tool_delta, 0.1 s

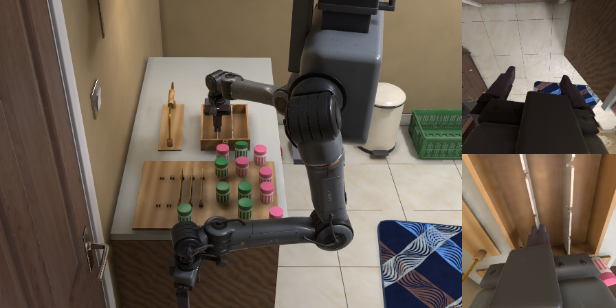R -44 1356 1888, 0 100 0, 100 0 2, 3. L -103 1281 1028, 0 100 0, 21 0 98, 94. Base. Camera 2253, 0 62 79, 100 -1 0

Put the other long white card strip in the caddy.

R500500500500500500517 L500500500 B500500500
